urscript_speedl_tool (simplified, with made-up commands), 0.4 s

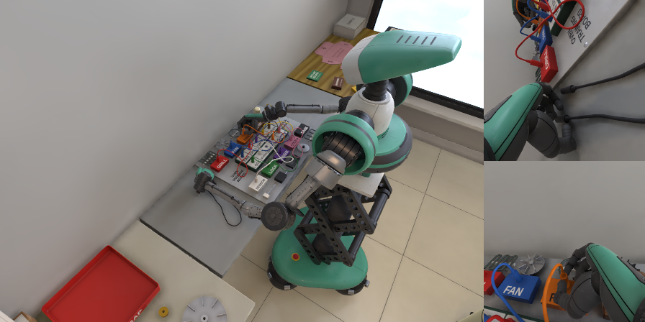R 9 1072 1142, -50 69 -52, -77 -7 64, 3, tips 20 34 106, 19 57 108, 6 45 63, -10 43 55, -22 42 51. L -174 1123 852, -40 90 15, -35 0 -94, 16, tips 17 -25 106, 17 -68 107, 6 -44 75, -10 -40 66, -21 -39 60. Base. Camera 1942, 0 75 67, 100 0 0

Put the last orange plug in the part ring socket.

right: speedl(in_tool([-0.001, -0.001, 0.001, 0.04, -0.49, 0.01]), a=5)
right: rq_move(237)
right: set_thumb([0.003, -0.020, 0.008])
right: set_index([-0.002, 0.021, 0.008])
right: set_middle([0.000, 0.000, 0.000])
right: set_ring([0.000, 0.000, 0.000])
right: set_little([0.000, 0.000, 0.000])
left: speedl(in_tool([0.000, 0.001, -0.001, 0.00, 0.00, 0.00]), a=5)
left: rq_move(255)
left: set_thumb([0.001, -0.022, -0.010])
left: set_index([0.003, 0.022, -0.011])
left: set_middle([0.000, 0.001, -0.010])
left: set_ring([0.000, 0.000, -0.011])
left: set_little([-0.001, 0.000, -0.009])
set_base([0.000, 0.000, 0.000])
